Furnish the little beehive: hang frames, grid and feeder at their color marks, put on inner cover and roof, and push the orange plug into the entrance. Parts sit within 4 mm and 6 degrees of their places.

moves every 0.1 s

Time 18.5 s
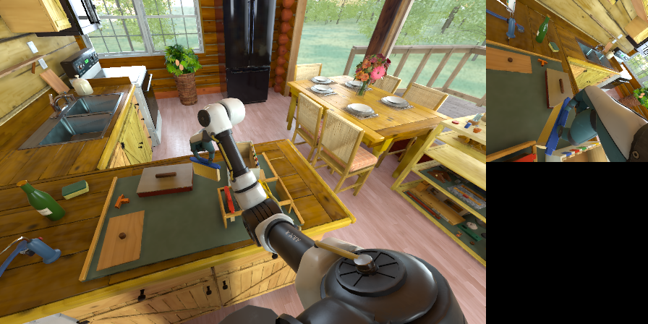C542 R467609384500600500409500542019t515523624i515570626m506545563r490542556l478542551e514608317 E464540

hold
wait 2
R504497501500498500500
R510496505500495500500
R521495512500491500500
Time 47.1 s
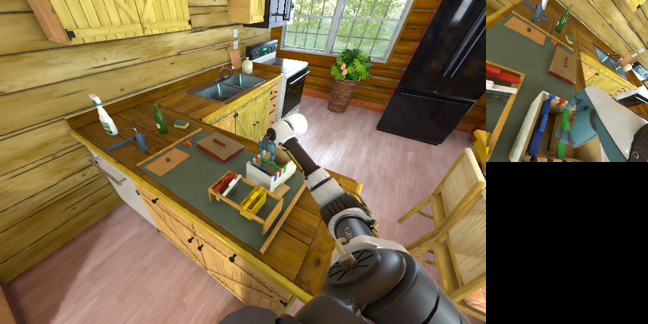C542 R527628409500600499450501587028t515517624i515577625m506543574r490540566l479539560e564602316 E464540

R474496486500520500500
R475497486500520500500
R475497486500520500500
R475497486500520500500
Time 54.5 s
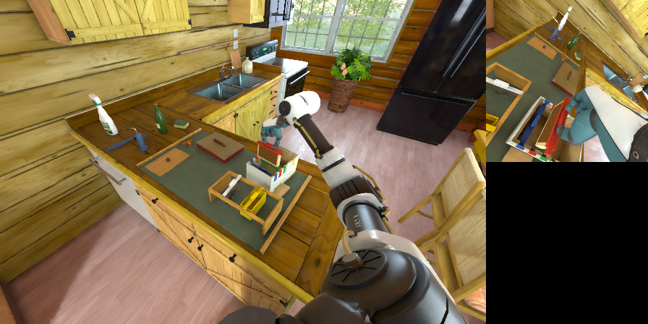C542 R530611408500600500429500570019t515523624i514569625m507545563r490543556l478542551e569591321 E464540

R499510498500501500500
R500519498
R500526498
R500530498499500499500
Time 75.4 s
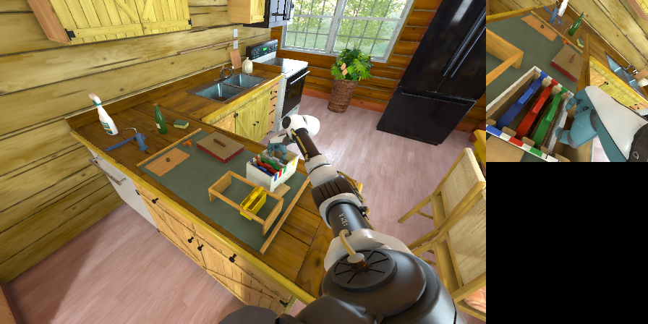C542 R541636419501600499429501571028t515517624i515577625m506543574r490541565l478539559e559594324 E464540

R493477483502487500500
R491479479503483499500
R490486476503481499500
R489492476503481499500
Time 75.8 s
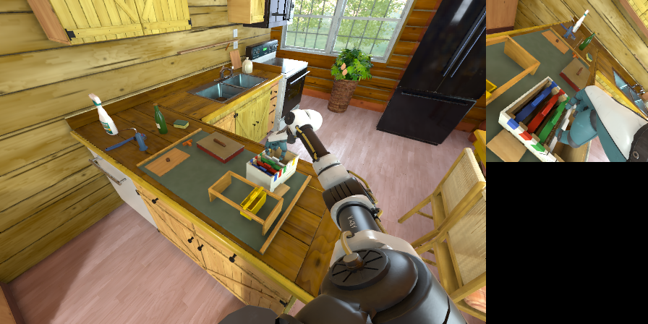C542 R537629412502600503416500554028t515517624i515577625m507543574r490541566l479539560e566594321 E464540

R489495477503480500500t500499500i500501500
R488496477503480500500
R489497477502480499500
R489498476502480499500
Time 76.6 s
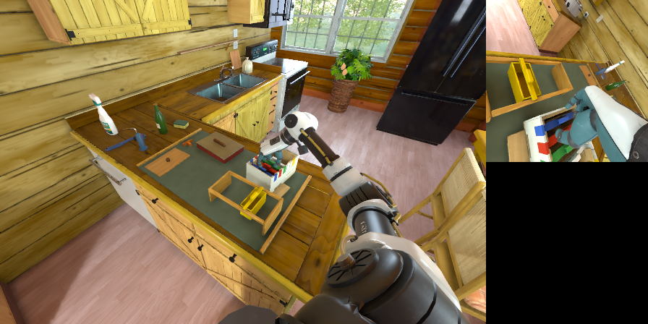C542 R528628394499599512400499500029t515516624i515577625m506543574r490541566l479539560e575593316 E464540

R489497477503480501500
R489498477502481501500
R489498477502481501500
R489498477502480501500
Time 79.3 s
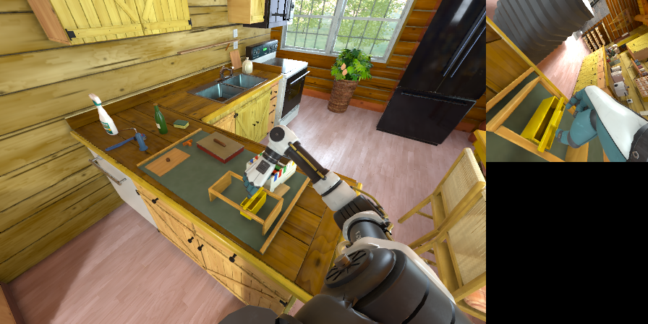C542 R512635366479597516439500421029t515516624i515578625m506543574r490541566l479539560e572601312 E464540

R500512499t500506500i500494500
R500507499t500512500i500488500
R499503499t500512500i500488500
Rt500511500i501488500
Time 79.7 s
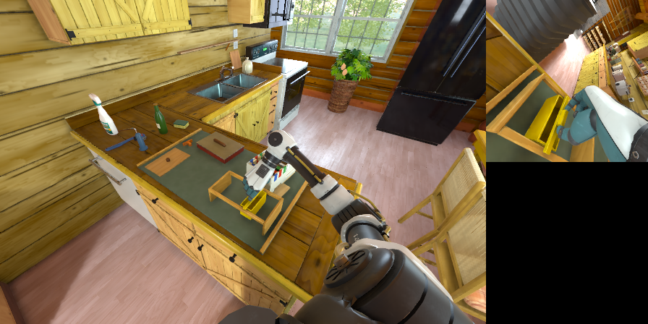C542 R512639366480597516439500421019t515523625i515571626m507543574r490541566l479539560e571603311 E464540

Rt501502499i501496499
Rt501506498i501492497m500500498r500500498l500500498
Rt502511497i502488496m500500497r500500497
Ri501489497m500500497l501500497
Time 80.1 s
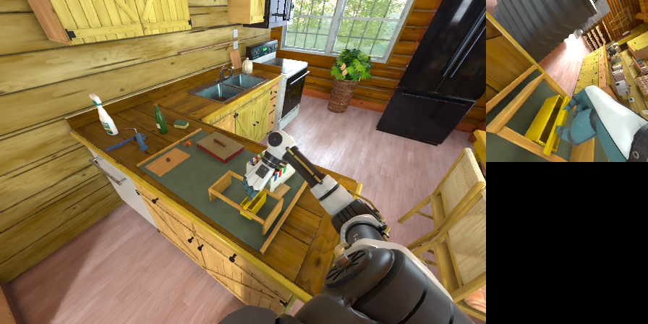C542 R512639366480597516439500421019t515522624i515569625m507543573r490541564l479539558e571603311 E464540

Rt501513497i501488497m500500497r500500497
Rm500500497r500500497l501500498
R500496499m500500497l500500498
R499490499t501512498m500500497r500500497l500500498
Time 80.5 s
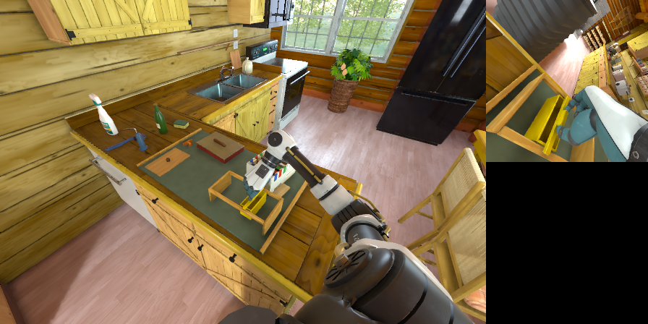C542 R513639366480597516439500421019t515523624i514569625m507543569r490540561l479539555e571603311 E464540

R499478499
R499464498m500500497r500501497l500501498
R501454500500501500500
R502449503500503500500m500500497l500501498
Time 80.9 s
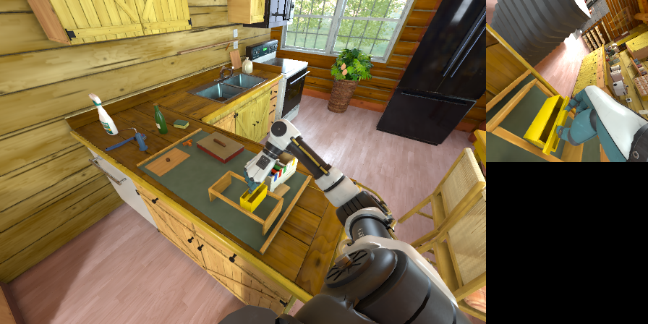C542 R513626366480597516438500421019t515522624i514569625m507543566r491541558l479540553e574597314 E464540

R505455509500508500500m500501498r499501498l500501498
R509469516500514500500
R512484521500518500500
R513492523500519500500
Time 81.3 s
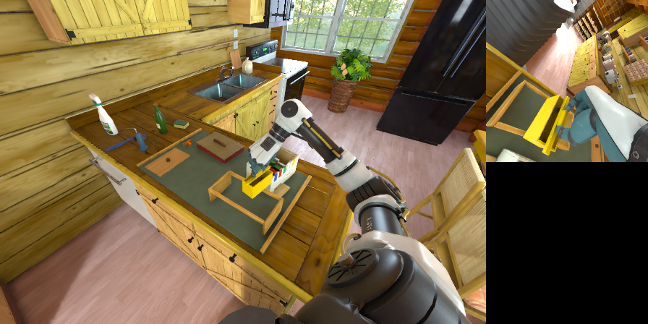C542 R516613373483597519426500433019t515522624i514569625m507544564r490542556l478541551e578588317 E464540

R513495523500519500500
R512496522500519500500
R512495522501520500500
R512495522501520500500
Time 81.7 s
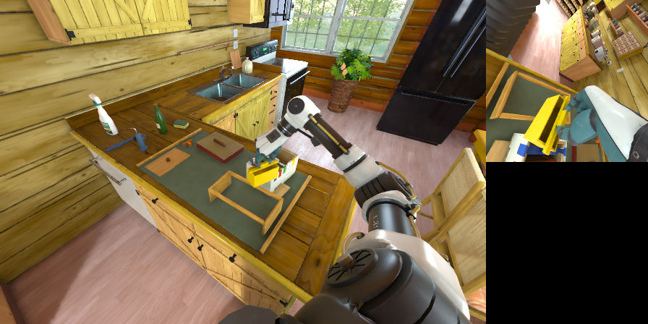C542 R522612382489597523410500456019t515522624i514569625m507544564r490542556l478541551e582584316 E464540

R512495522501519500500
R513496523500519500500
R513496523500519500500
R512495523501519500500
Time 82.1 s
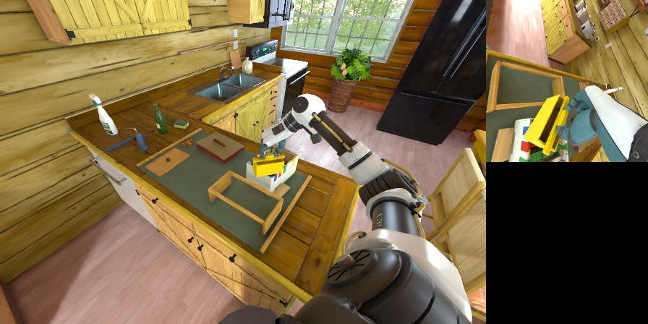C542 R528611392495597525402500482019t515522624i514569625m507544564r490542556l478541551e583582316 E464540

R512495523501519500500
R512495523501520500500
R512495522500519500500t500512497m500501499r500501500
R512495523501519500500
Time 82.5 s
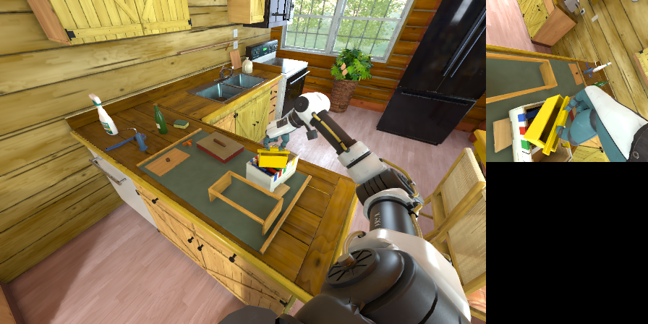C542 R534610402502597526400500510019t515522624i514569625m507544563r490542556l478541551e581583317 E464540

R512496523500519500500
R512496523500520499500
R512495522501519499500
R512495523501519499500
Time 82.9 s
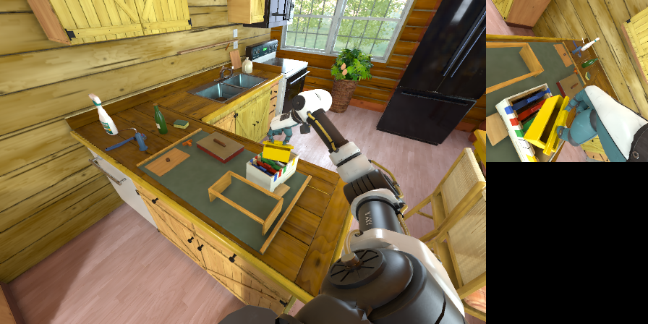C542 R540609412509597524407500536020t515522624i514569625m507545563r490543556l478541551e575586320 E464540

R513495523501519500500
R512495523500520500500
R512497522501519499500
R511501521501518499500
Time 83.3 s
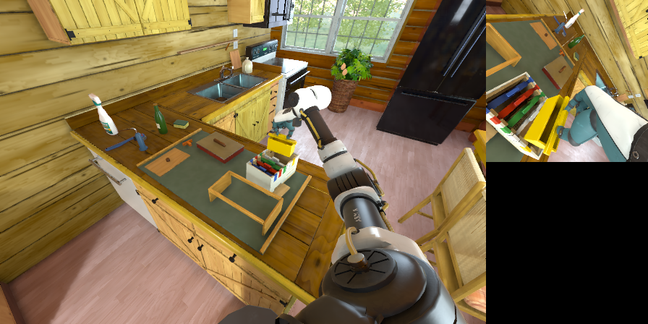C542 R546608421516597520420500560020t515522624i514569625m507545563r490543556l478541551e566587325 E464540

R509505516501514500500
R505507509500509500500
R502506503
R501504499
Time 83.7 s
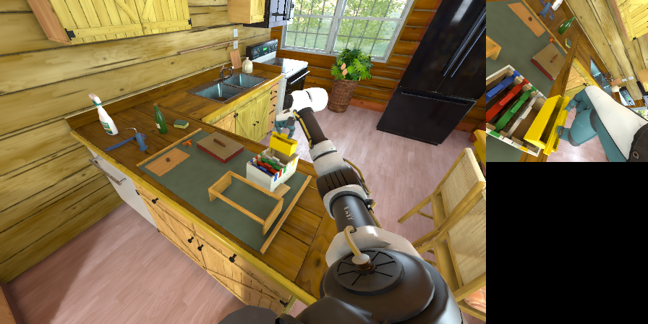C542 R549611426518597518430500571020t515522624i514569625m507545563r490543556l478541551e561588327 E464540

R500501498501500499500
hold
hold
hold
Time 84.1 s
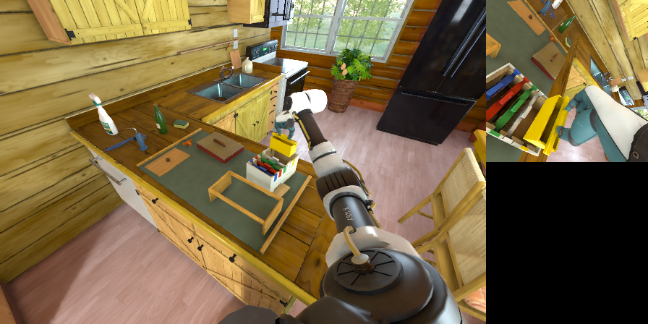C542 R549612427519596518430500571020t515522624i514569625m507545563r490543556l478541551e561589326 E464540

hold
hold
R500497497
hold
hold
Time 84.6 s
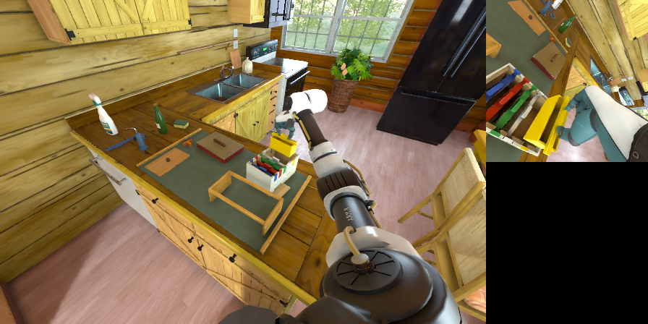C542 R549612426519596518430500571020t515522624i514569625m507545563r490543556l478541551e561589326 E464540

hold
R500503499
R499509499500501501500
R499518499
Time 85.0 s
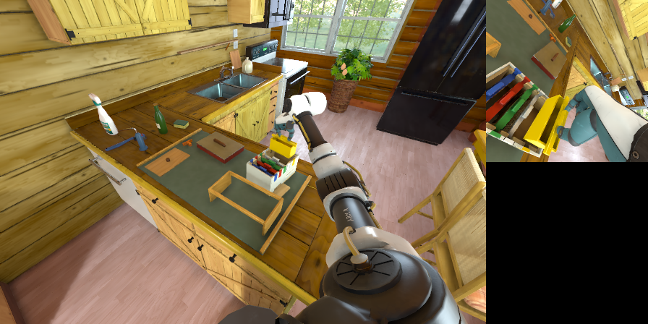C542 R549615427518597518430500572020t515522624i514569625m507545563r490543556l478541551e561589326 E464540

R500525498
R500529498499500499500
R500527498
R499519498499500498500
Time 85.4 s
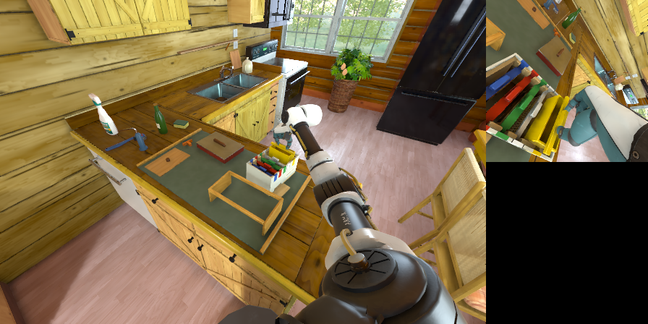C542 R549627427519597517430501572020t515522624i514569625m507545563r490543556l478541551e560593324 E464540

R499511498499500498500
R499504499
hold
R500499498
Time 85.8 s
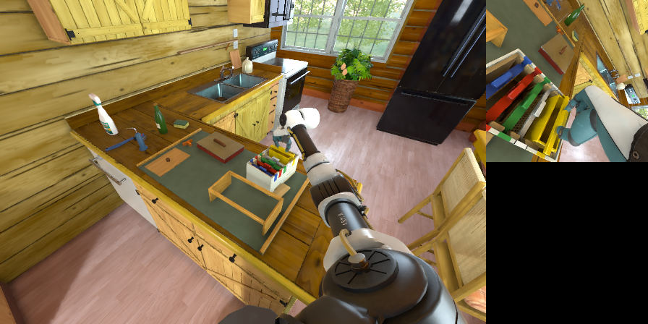C542 R549629427521597516430503572020t515522624i514569625m507545563r490543556l478541551e558594325 E464540

hold
hold
hold
R499499498499500499500
R499501498
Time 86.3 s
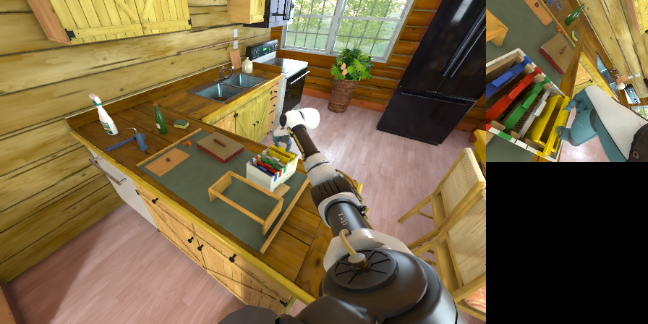C542 R549629427521597515430504572020t515522624i514569625m507545563r490543556l478541551e558594325 E464540

R499503498500499499500
R499501498
R499501498
R499501499
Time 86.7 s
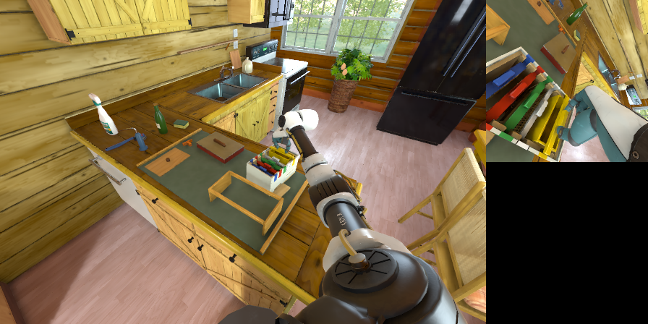C542 R549631427522596515430504571020t515522624i514569625m507545563r490543556l478541551e557594325 E464540

R500502498501500501500
R500502497
R501503497502500502500
R501503497
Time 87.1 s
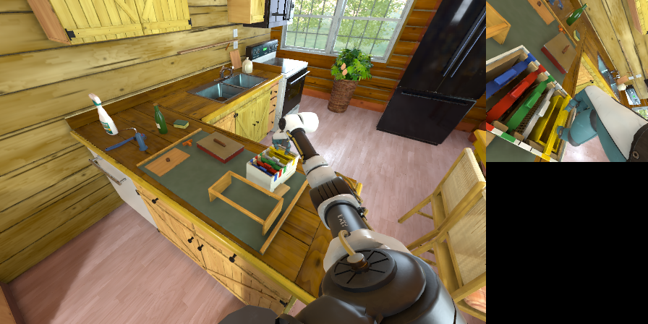C542 R549633427520597517430502571020t514522624i514569625m507545563r490543556l478541551e558595324 E464540

R501503498
R499503498
R499503498
R500503498
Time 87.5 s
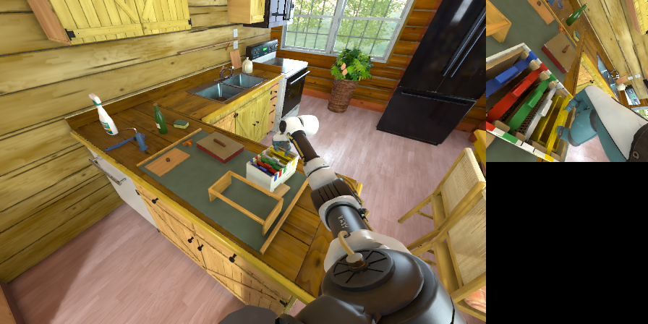C542 R549635427520597517430502571020t515522624i514569625m507545563r490543556l478541551e558596323 E464540

R500503498
R500502498
R500502498
R500503498
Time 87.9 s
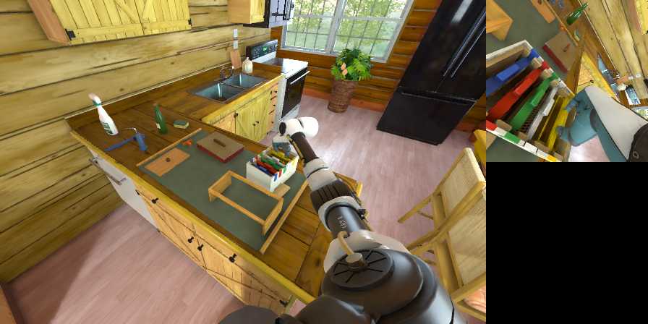C542 R549637427520597517430502571020t515522624i514569625m507545563r490543556l478541551e558596323 E464540

R499503498
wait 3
Rt500507499i502493499
Rt500501500i500499500
Rt500498500i500502500
Rt500496500i499504500
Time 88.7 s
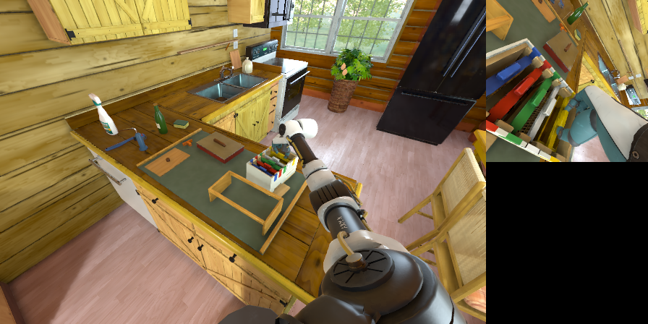C542 R549639427520597517430502571023t514521624i514571625m507545563r490543556l478541551e558597323 E464540

Rt500495500i500506500m500499502r500499501l500499501
Ri500506500m500499505r500499504l501498503
Ri501503500m500499506l500498505
Rt501500500m500500506r500499507
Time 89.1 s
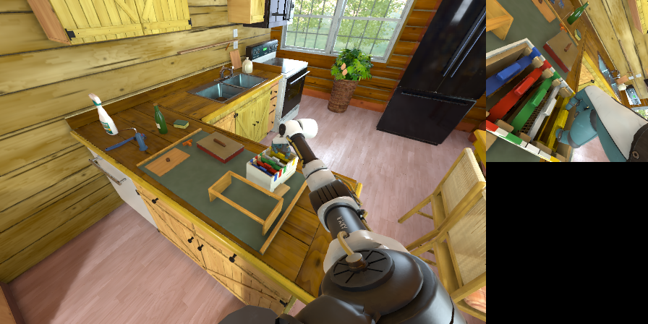C542 R549639427520597517430502571029t514516624i515577625m507544568r490541560l478539555e558597323 E464540

Rm499500506l500500502
Rm499500505r500499505l501500502
Rr500500502
Rm500500502r500500502
Rl500500502
hold
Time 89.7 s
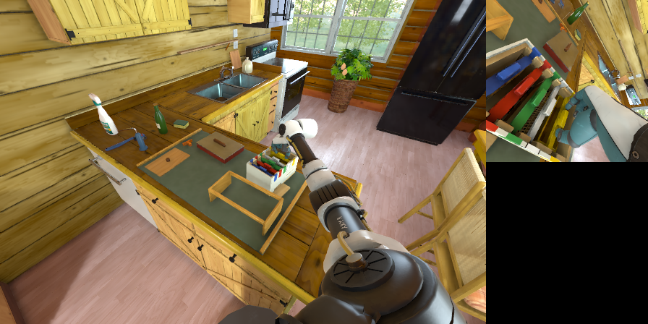C542 R549639427520597517430502571028t515517624i515577625m506544574r490540566l479539558e558597323 E464540

R500494498
R500489498t500502500i500498500
R500480498t500504500i500496500m500500499r500500499
R500473497t500502500i500498500m500499500
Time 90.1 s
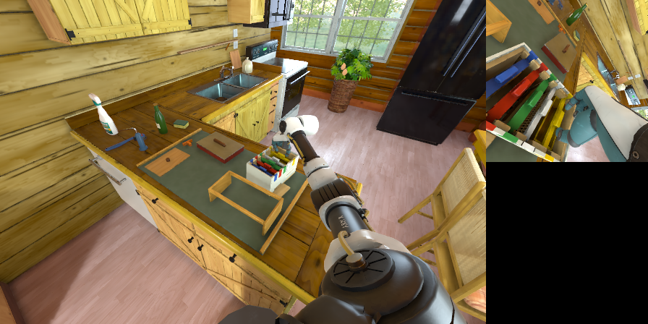C542 R549634427520597517430502571025t515519624i515574625m506544574r490540566l478539559e558596323 E464540

R500473498t500504500i500495500m500500501
R500481498t500501500i500498500m500500501
R500489498t500505499i500494499m500500499r500500499l501500499
Rt499500500i500499500m500501500r500500501l500500501
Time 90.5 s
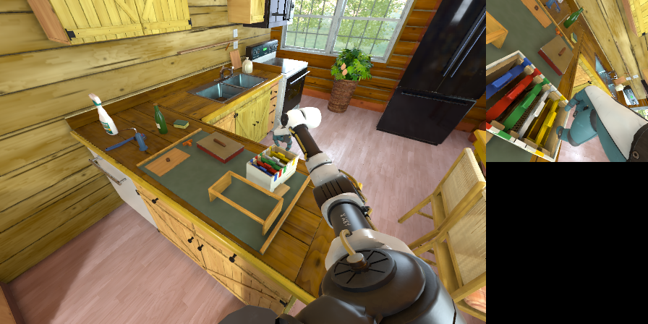C542 R549627426520597517430502571019t515522624i515570625m506543574r490540565l479539559e560594324 E464540

Rt500504499i500495499m500500499r500500499l501500500
Rt500499500i500501500m500500501r500500501l500500501
Rt500504500i500496500m500500499r500500499l500500499
Rt500500501i500501500m500500501r500500501l500500501 B501500500
Rt500504499i500495499m500500499r500500499l500500499 B503502498
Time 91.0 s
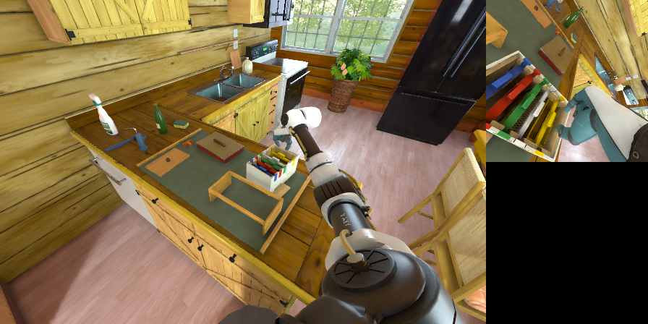C542 R549627427520597517430501571016t515524624i516568625m506543574r490540566l479539559e560594324 E464540

Rt500499500i499502500m500500501r500500501l500500501 B508506495
B513509491
B518512488
B522515486
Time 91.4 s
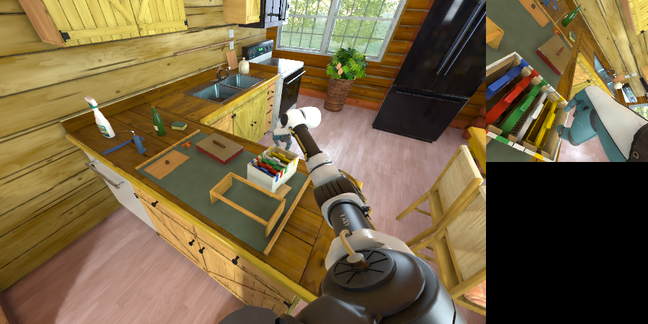C542 R548627426519597517430501571018t515524624i515570625m506543574r490540566l478539560e560594324 E464540

B526518484
B530521481
B534523478
B538525476
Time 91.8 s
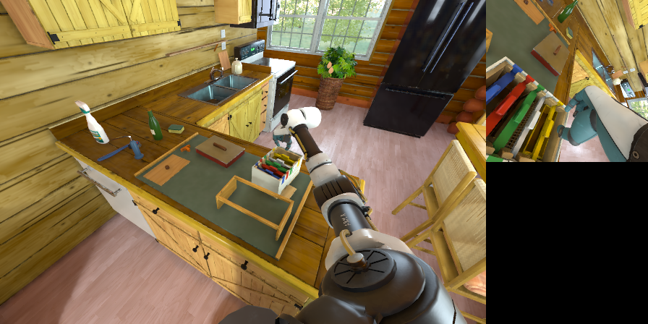C541 R549627427519597517430501571018t515524624i515570625m506543574r490540566l478539560e561594324 E464540

B541527474
B543529473
B546530471
B548531469
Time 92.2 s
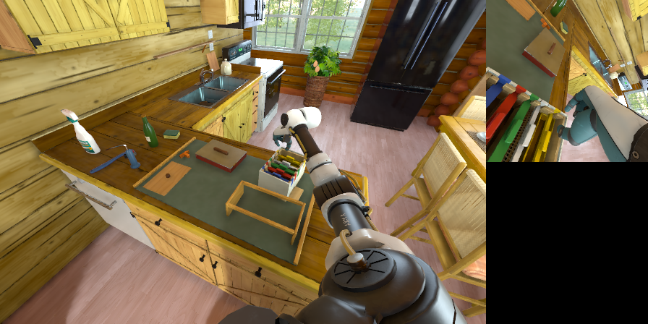C541 R549627427520597517430501571018t515524624i515570625m506543574r490540566l478539560e561594324 E464540

B549532469
B551533468
B552534467
B552534467
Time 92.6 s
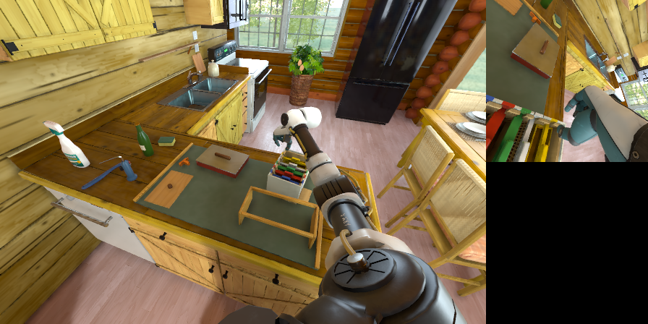C542 R549627427519597517430501571018t515524624i515570625m506543574r490540566l478539560e562594324 E464540

B551534468
B550533468
B549532469
B548531470
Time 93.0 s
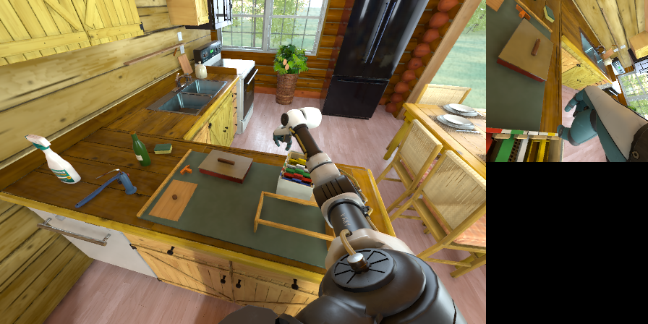C542 R549627427520597517430502571018t515524624i515570625m506543574r490540566l478539560e562594324 E464540

B546531471
B544529472
B541527474
B538525476
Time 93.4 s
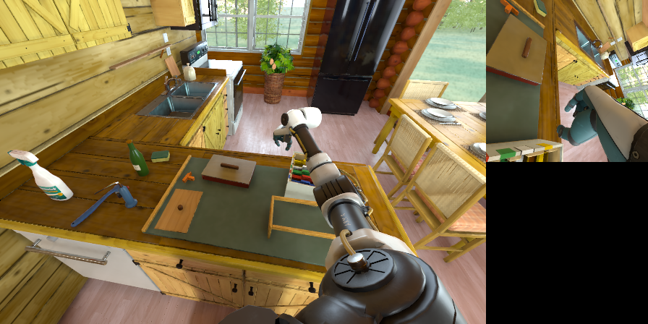C542 R549627426520597517430502571018t515524624i515570625m506543574r490540566l478539560e562594324 E464540

B533522479
B529520481
B525517483
B521514486
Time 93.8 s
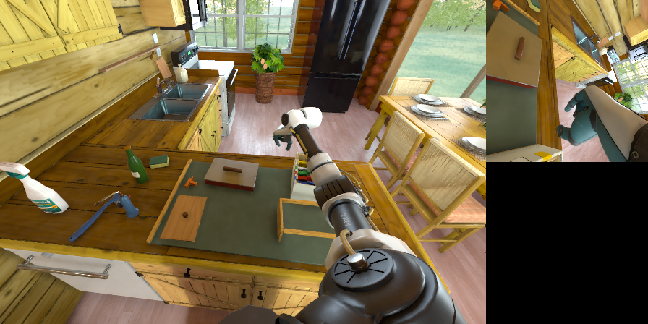C542 R550627426520597517430502571018t515524624i515570625m506543574r490540566l478539560e562594324 E464540

B517512489
B513509492
B508505495
hold
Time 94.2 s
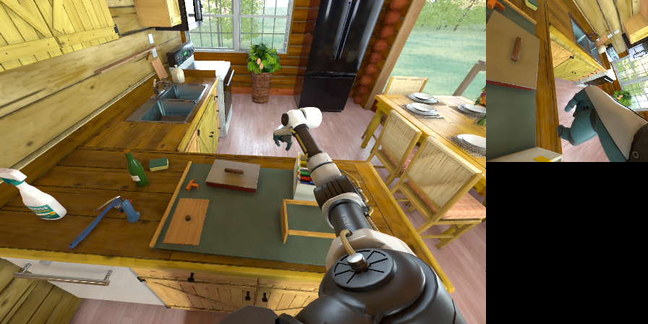C542 R550628426520597517430502571018t515524624i515570625m506543574r490540566l478539560e561594324 E464540

hold
hold
hold
hold
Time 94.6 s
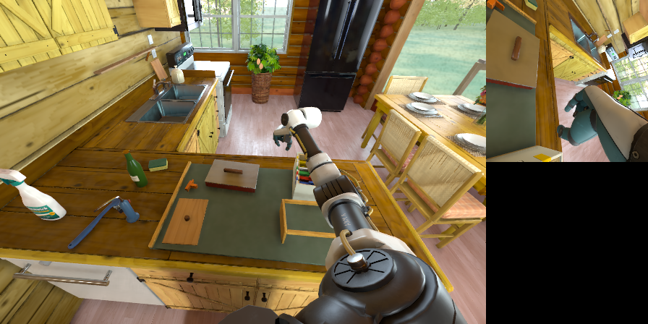C542 R549627426520597517430501571018t515524624i515570625m506543574r490540566l478539560e560594324 E464540

hold
hold
hold
hold
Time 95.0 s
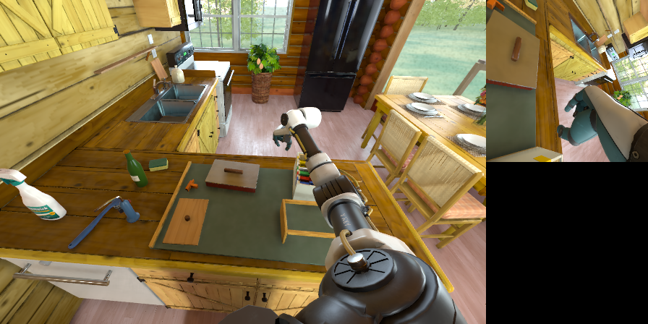C542 R549628426520597517430502571018t515524624i515570625m506543574r490540566l478539560e560594324 E464540

R495499494500499500500
R489500490499498500500
R479502483499496501500
R470504477498494501500
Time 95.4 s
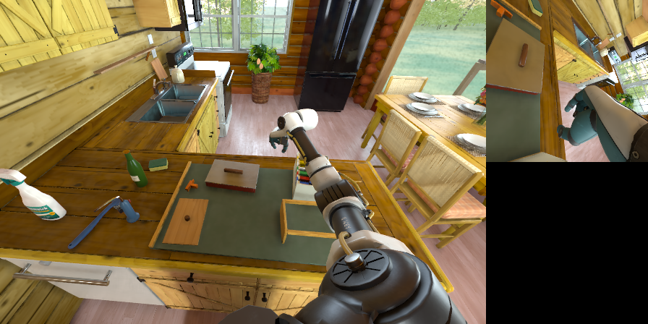C542 R543629422518597517427502568018t515524624i515570625m506543574r490540566l478539560e561596322 E464540

R462506471497492501500
R457507468497491502500
R455508467497491502500
R455508466497491502500
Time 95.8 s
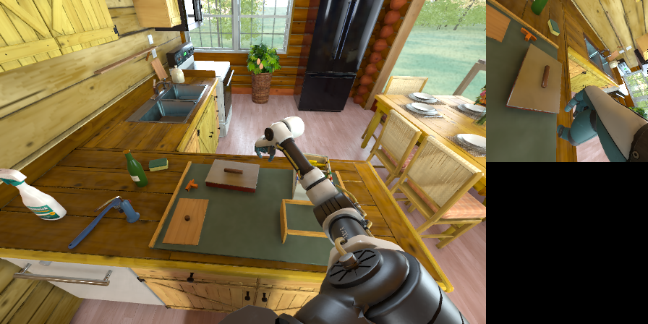C542 R525632410514598515419503559018t515524624i515570625m506543574r490540566l478539560e561603317 E464540

R455507467497491502500
R456507467496491502500
R456508467496491502500
R455508467497491502500
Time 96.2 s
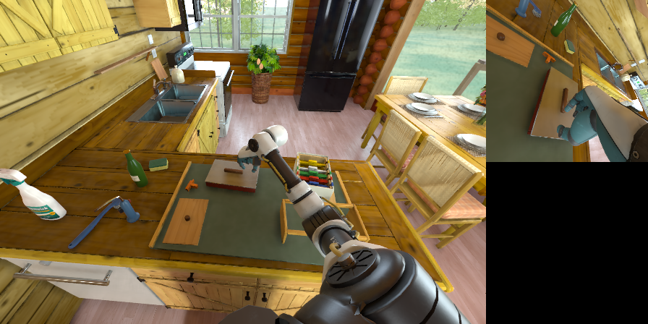C542 R506636397510599512412503548018t515524624i515570625m506543574r490540566l478539560e554611313 E464540

R455507467497491501500
R454507467497491501500
R455508467496491502500
R455508467496490502500
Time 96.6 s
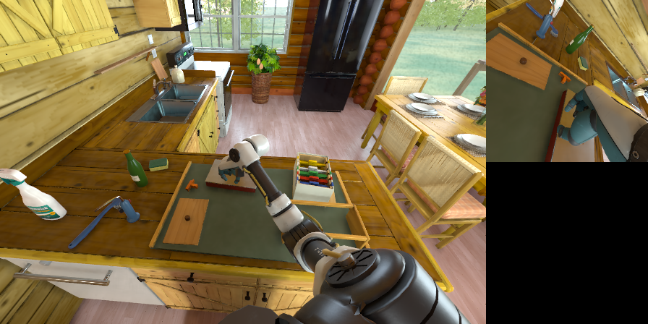C542 R488640385506599508407503536018t515524624i515570625m506543574r490540566l478539560e541619308 E464540

R455508467497490502500
R455507467497491502500
R456507467497491501500
R455507467497491501500
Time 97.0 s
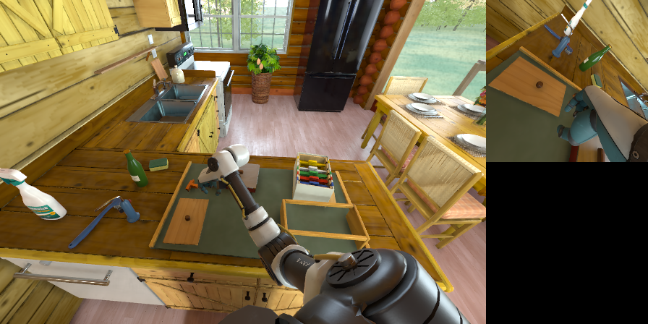C542 R469644372503600505403502523018t515524624i515570625m506543574r490540566l478539560e525624301 E464540

R455508467497491502500
R456509468497491502500
R461511471497492501500
R468513476498494501500
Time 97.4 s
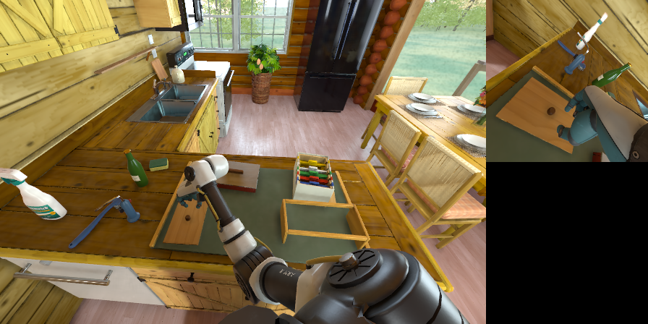C541 R452649360501600501401501511018t515524624i515570625m506543574r490540566l478539560e509625293 E464540

R480513484499496501500
R491511492
R498506497
R500502499
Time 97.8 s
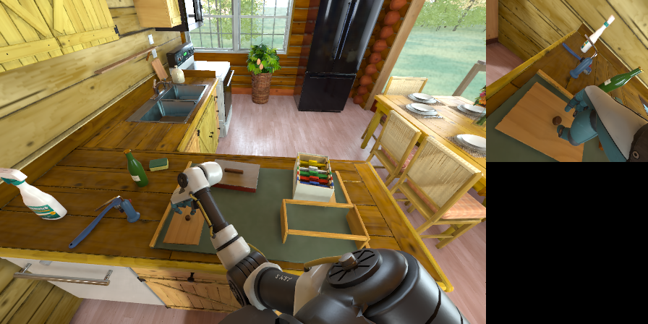C541 R448653358500600500400500508018t515524624i515570625m506543574r490540566l478539560e505625290 E464540

R500500499
hold
R499499498
hold
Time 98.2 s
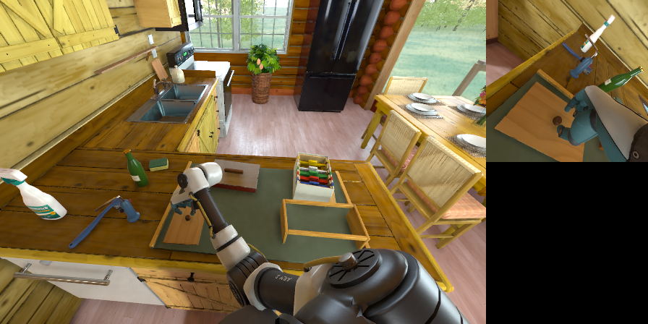C541 R448653357500600500400500509018t515524624i515570625m506543574r490540566l478539560e505625290 E464540

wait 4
R500499500
hold
hold
hold
